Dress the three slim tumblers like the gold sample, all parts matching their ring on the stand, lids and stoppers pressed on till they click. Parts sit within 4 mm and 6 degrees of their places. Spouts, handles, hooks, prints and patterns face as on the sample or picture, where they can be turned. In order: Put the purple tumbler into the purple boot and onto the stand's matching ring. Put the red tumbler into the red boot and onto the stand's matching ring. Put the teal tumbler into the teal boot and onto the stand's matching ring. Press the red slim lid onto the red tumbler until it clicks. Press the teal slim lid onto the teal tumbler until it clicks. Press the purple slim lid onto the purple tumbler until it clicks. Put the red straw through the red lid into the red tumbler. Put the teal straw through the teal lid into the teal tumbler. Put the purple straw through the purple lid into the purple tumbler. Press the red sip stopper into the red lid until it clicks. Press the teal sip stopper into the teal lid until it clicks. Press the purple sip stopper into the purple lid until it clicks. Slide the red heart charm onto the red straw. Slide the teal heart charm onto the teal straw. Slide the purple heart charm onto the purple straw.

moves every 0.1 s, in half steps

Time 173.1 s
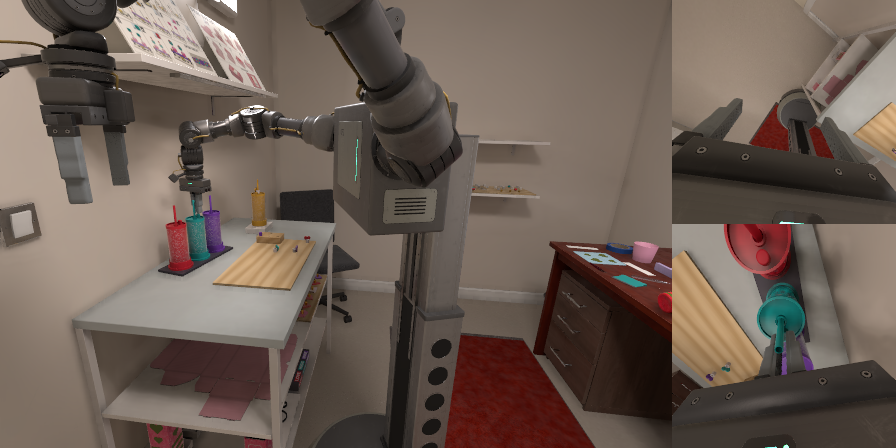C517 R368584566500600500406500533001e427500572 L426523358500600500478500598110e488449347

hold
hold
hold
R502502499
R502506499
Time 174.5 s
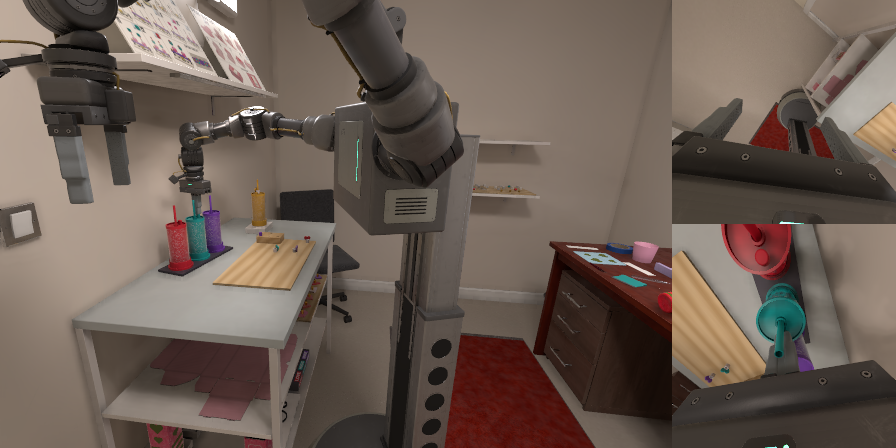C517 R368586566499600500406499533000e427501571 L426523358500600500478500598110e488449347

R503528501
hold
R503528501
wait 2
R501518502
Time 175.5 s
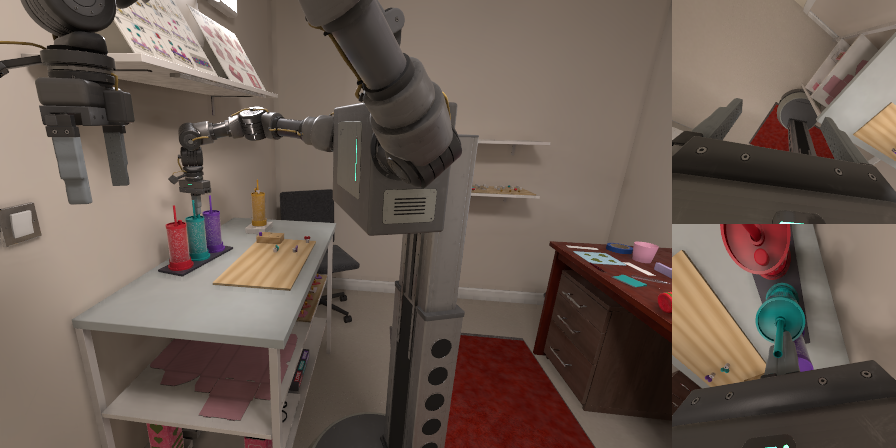C517 R367586566500600500406500533000e427501572 L425523358500600500478500598110e488449347

R504494500
hold
hold
hold
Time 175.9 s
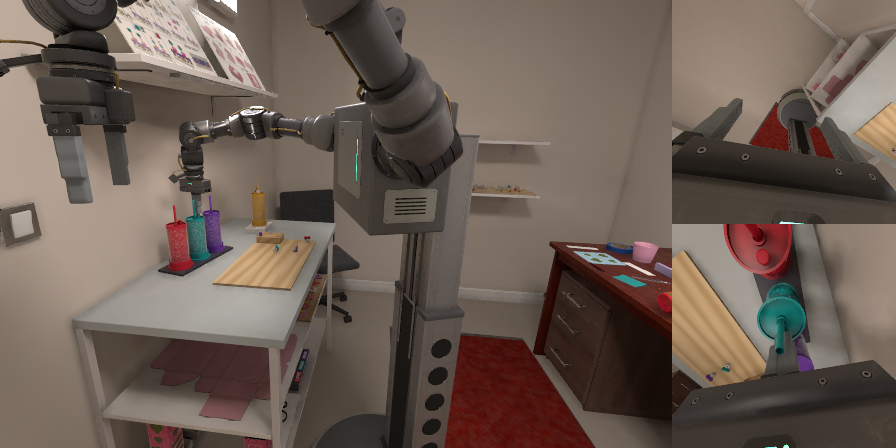C517 R368585566500600500406500533000e427500572 L426523358500600500478500598110e488449347

R508488503
R518478508
R538484515
R559502523500500500528e540492559
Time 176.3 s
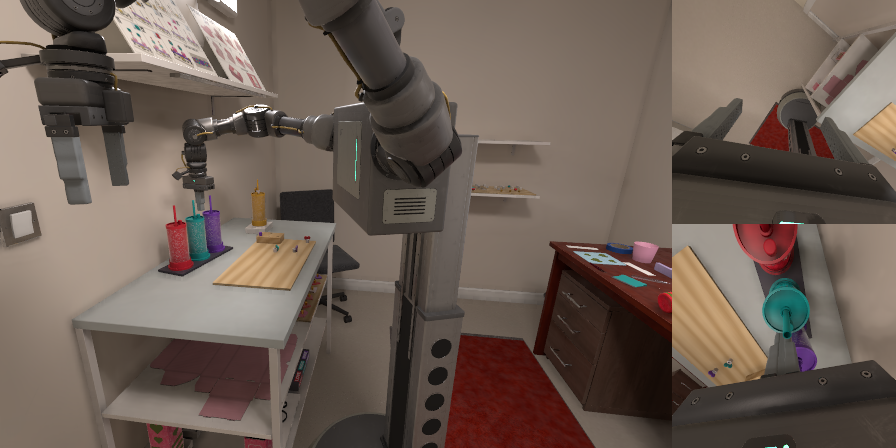C517 R372582568500600500406500533000e430498576 L425523358500600500478500598110e488449347

R582516538e556502579
R595522547e571504588
R604530559
R605536565
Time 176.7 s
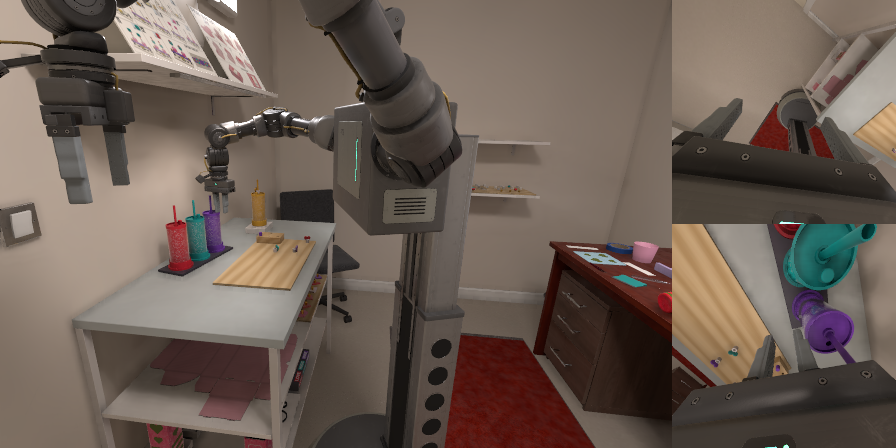C517 R390587578500600500406499533028e444499593 L426523358500600500478500598110e488449347

R601542578
R590542587
R581546597
R571552600
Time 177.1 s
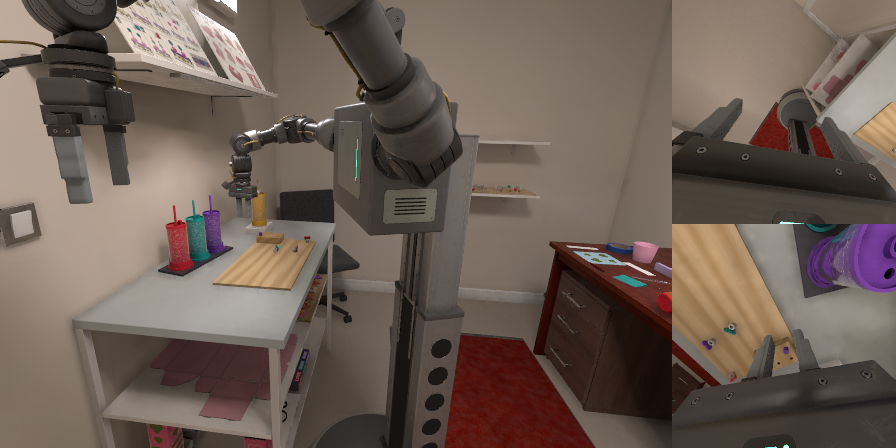C517 R407596595500600500406500533028e461505607 L426523358500600500478500598110e488449347

R558560595
R545564583
R535562565
R526554548
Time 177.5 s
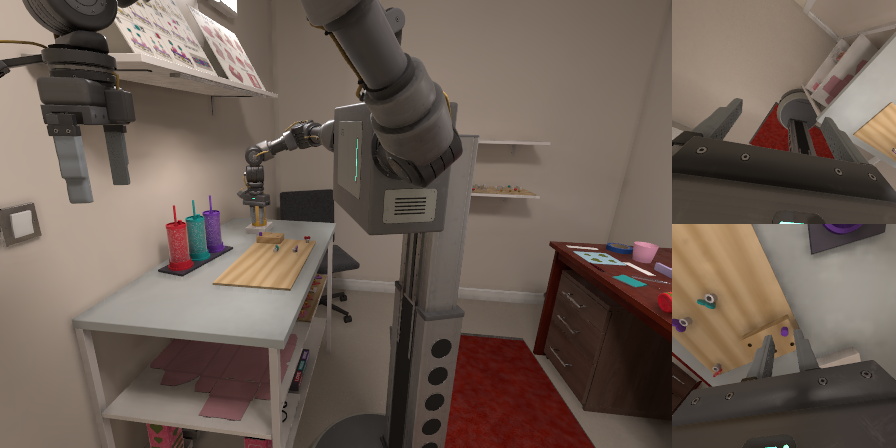C517 R415608610500600500406500533028e470511612 L426523358500600500478500598110e488449347

R515540526
R507530512
R503518503
hold
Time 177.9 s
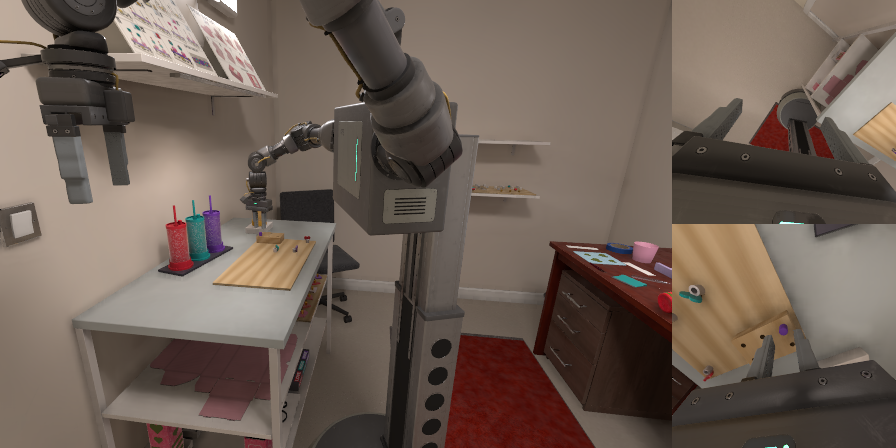C517 R417614613500600500406500533028e469512612 L426523358500600500478500598110e488449347

hold
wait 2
R503516501
R504532500
R504538500
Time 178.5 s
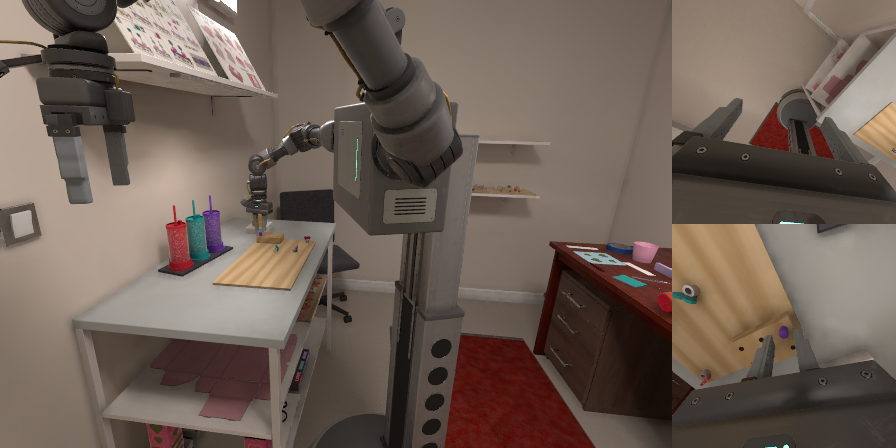C517 R417618613500600500406500533028e468513611 L426523358500600500478500598110e488449347

R502530499
R502516499
hold
hold
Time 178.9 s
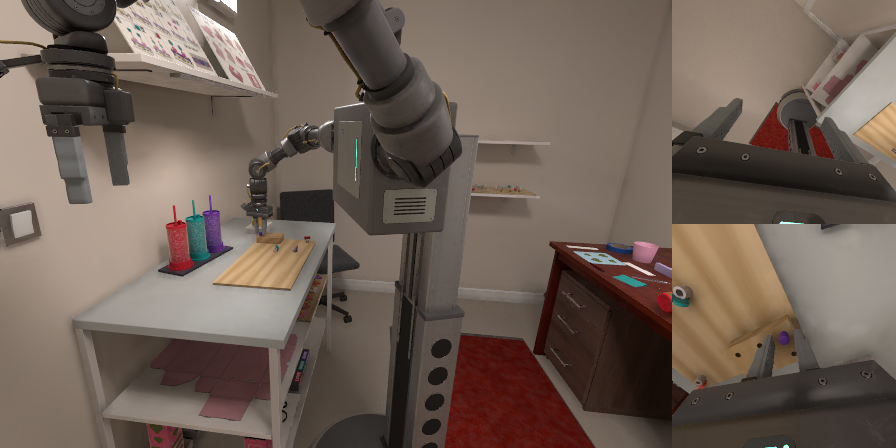C517 R417621613500600500406500533028e467514611 L426523358500600500478500598110e488449347

R503500501500500500472
hold
hold
R502500499
hold
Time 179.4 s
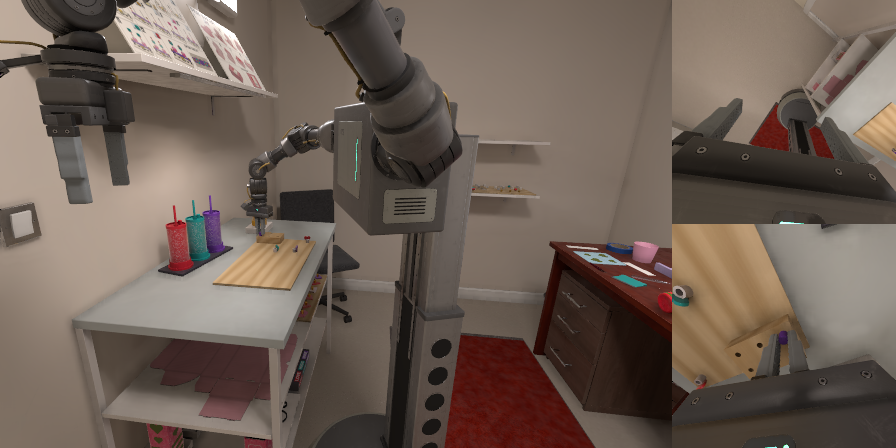C517 R417621613500600500406500533013e467514611 L426523358500600500478500598110e488449347

hold
R500474500
R497448497
R485418491
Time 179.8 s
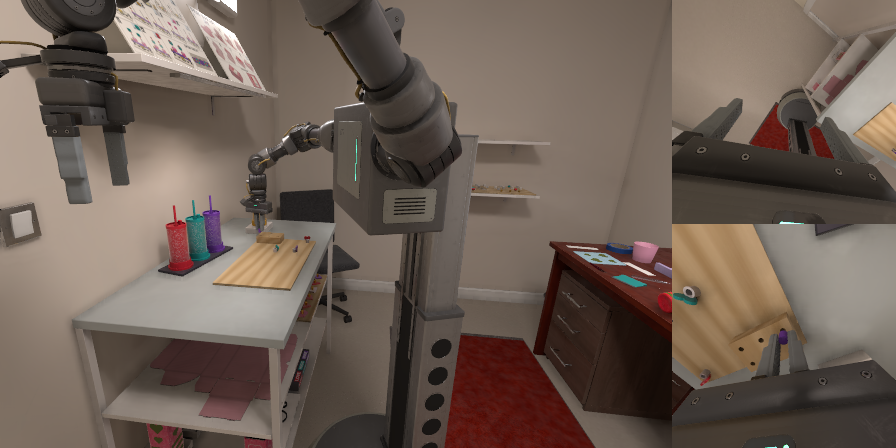C517 R416614613500600500406500533013e469513612 L425523358500600500478500598110e488449347

R475406482
R457408474
R443420465
R426432457
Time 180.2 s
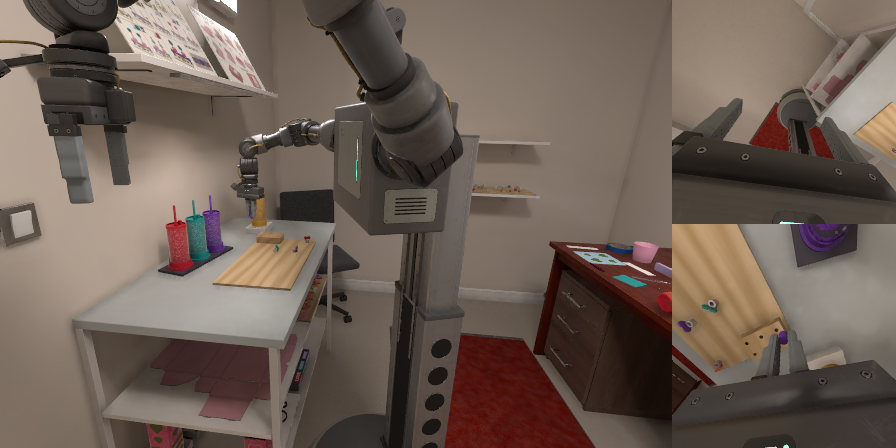C517 R407597607500600500406500533013e466509610 L426523358500600500478500598110e488449347

R418436452
R410440448
R409442447e411460431
R412452448e412458422
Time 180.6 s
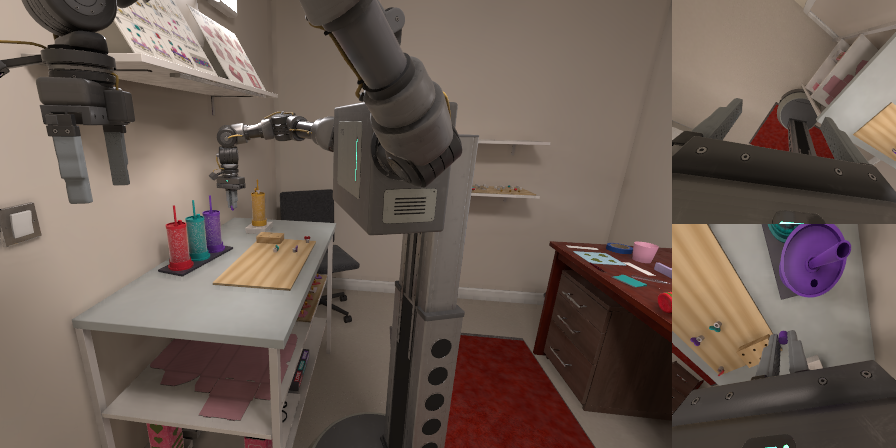C517 R389586597500600500406500533013e450503600 L426523358500600500478500598110e488449347

R418460454e420466420
R435474462e434482430
R452484472
R469498482
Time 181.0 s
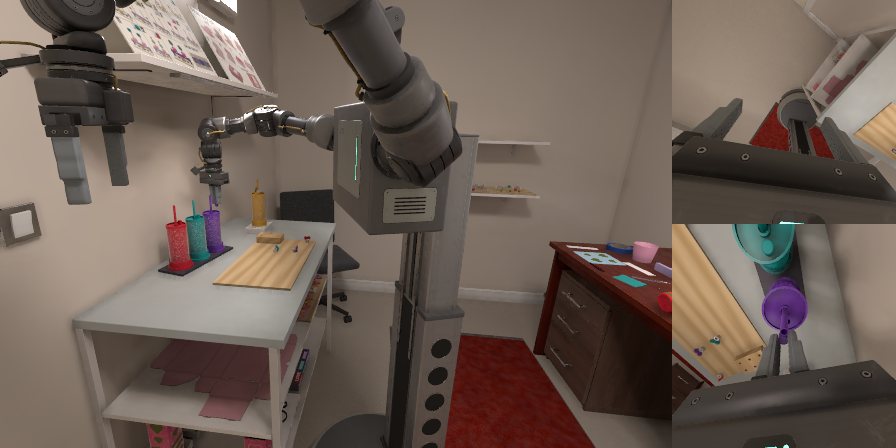C517 R377581590501600500406500533013e437498586 L425523358500600500478500598110e488449347

R484504492
R495506498
hold
hold
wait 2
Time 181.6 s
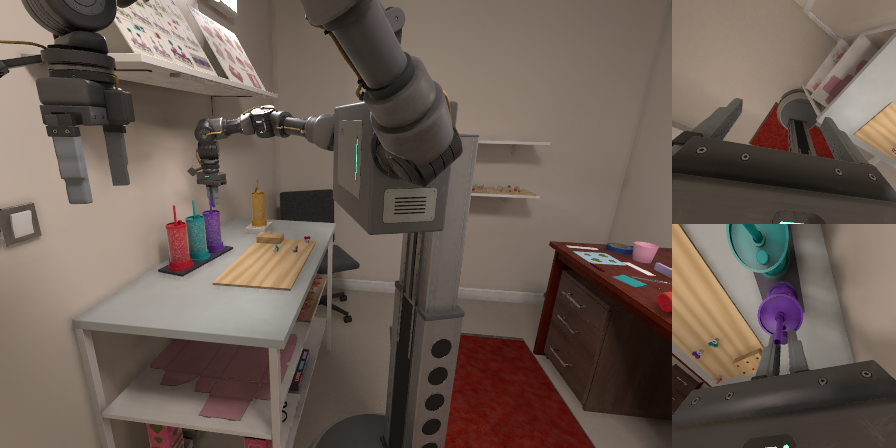C517 R375582589500600500406500533013e435499583 L426523358500600500478500598110e488449347

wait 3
R504504498
R504510498
R502518499
R503522501
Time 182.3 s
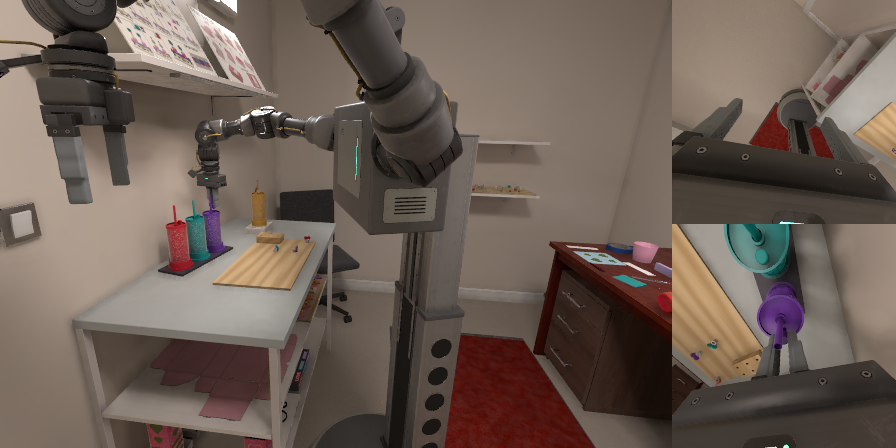C517 R375584589500600500406500533013e435500583 L426523358500600500478500598110e488449347

R503520501
R503514501
R502510499
R504508498
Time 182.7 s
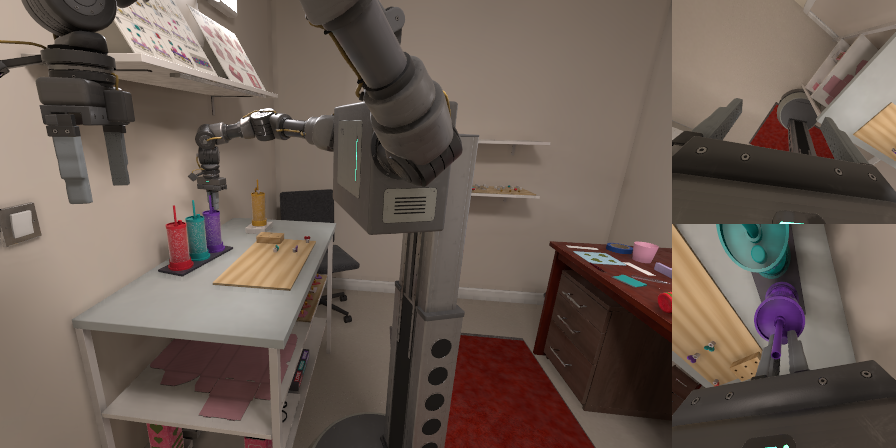C517 R375587589500600500406500533013e434502583 L426523358500600500478500598110e488449347

R504508498
R503508501
R503506501
hold
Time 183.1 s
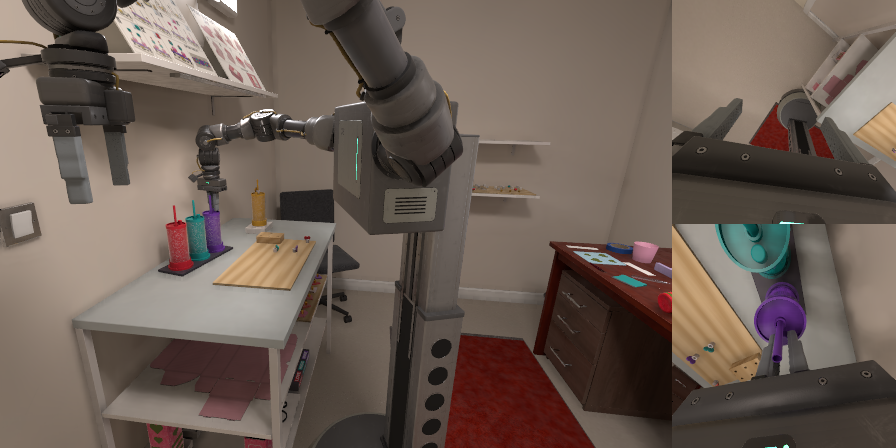C517 R375588589500600500406500533013e434502583 L426523358500600500478500598110e488449347

hold
R503508501
R503512501
R503514501
R503518501
hold
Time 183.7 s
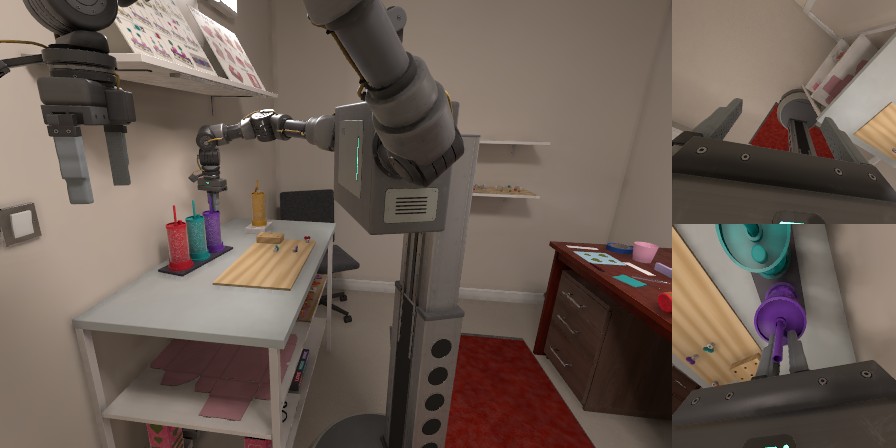C517 R375588589500600500406499533013e434503583 L426523358500600500478500598110e488449347

hold
hold
R501512502
R501506502
R501504502
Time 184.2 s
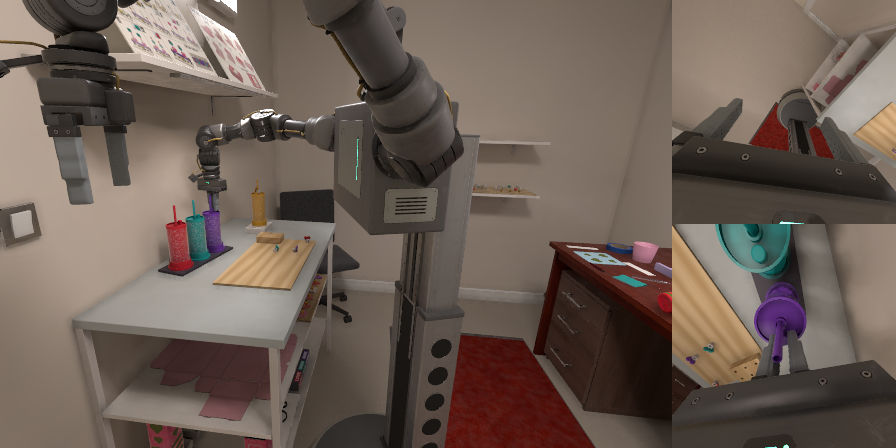C517 R375588589500600500406500533013e434502583 L426523358500600500478500598110e488449347

R503502501500500500514
hold
hold
hold
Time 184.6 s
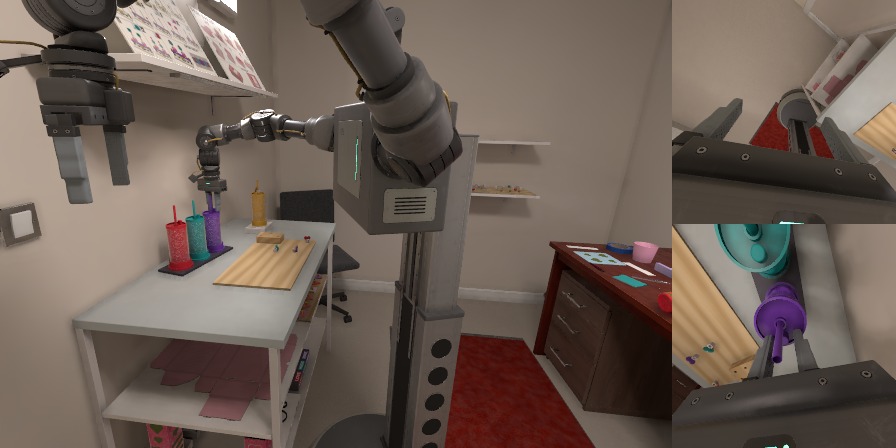C517 R375588589500600500406500533027e435502583 L426523358500600500478500598110e488449347

hold
R502498499
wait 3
R502486499
R501474497500500500474
R501474497
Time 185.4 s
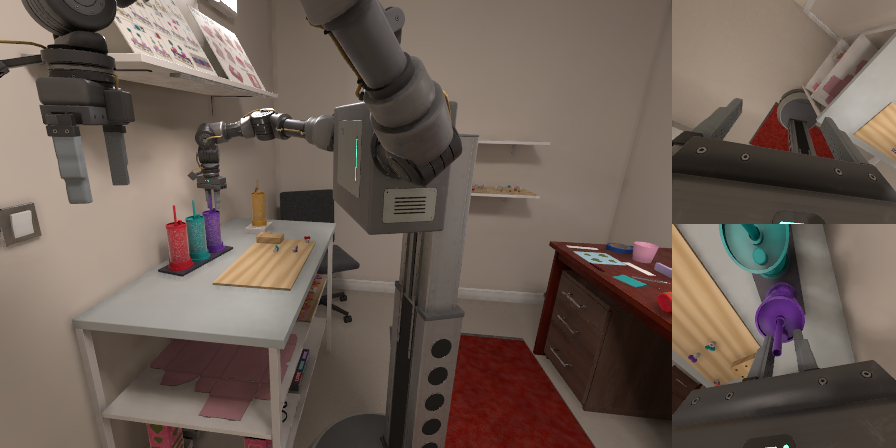C517 R375585589500600500406500533027e435501583 L426523358500600500478500598110e488449347

hold
hold
hold
hold
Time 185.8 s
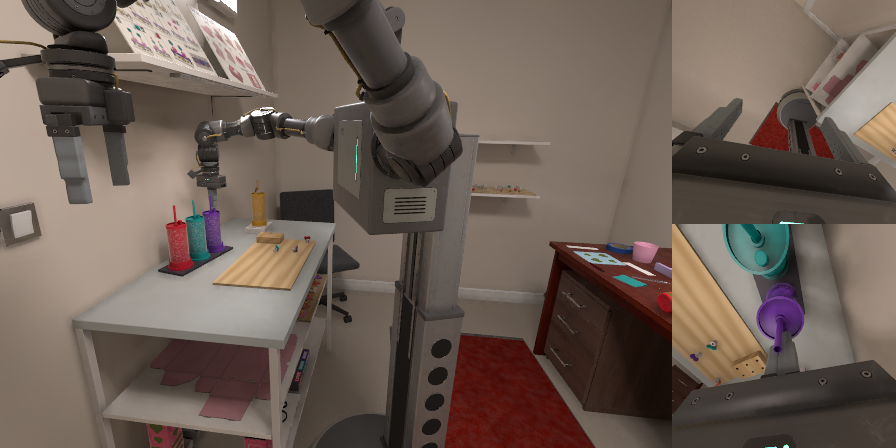C517 R375584589500600500406500533000e435500583 L426523358500600500478500598110e488449347

hold
R504504500
R504508498
R503510501
R502508499
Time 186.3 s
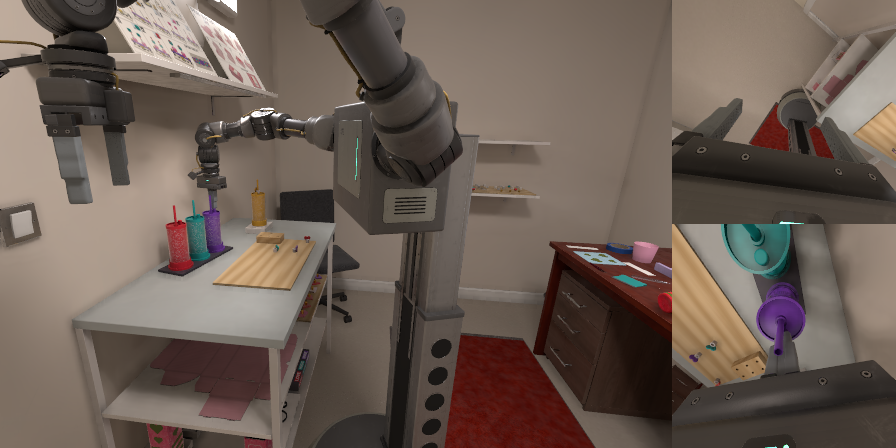C517 R375585589500600500406500533000e435501583 L426523358500600500478500598110e488449347

hold
hold
hold
R503510501
R503518501
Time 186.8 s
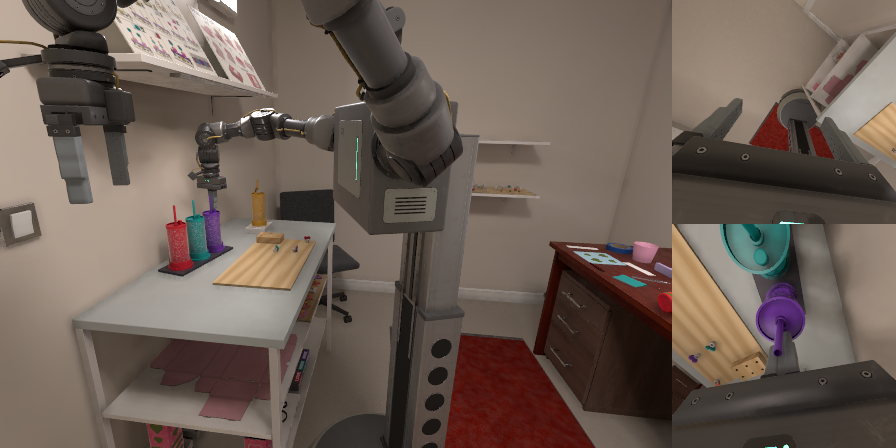C517 R375586589500600500406500534000e435501583 L426523358500600500478500598110e488449347

R503522501
R503528501
hold
R501528502
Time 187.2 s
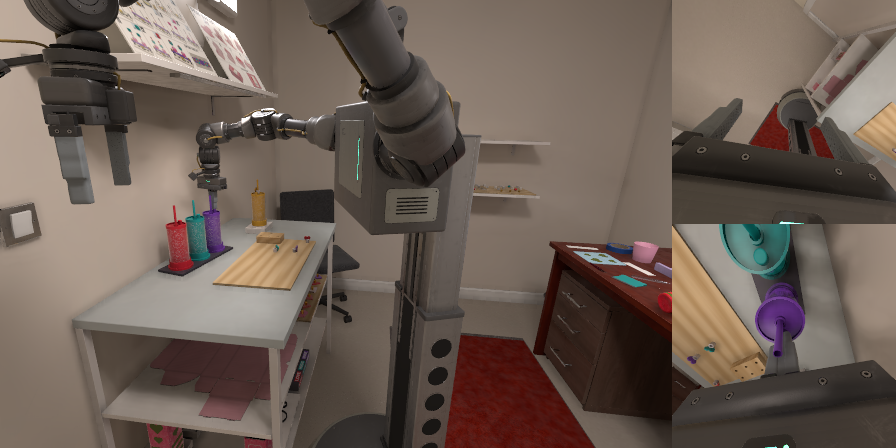C517 R375586589499600501406499534000e435502583 L427523358500600500478500598110e488449347

hold
hold
R503518501
R503508501
R503500501
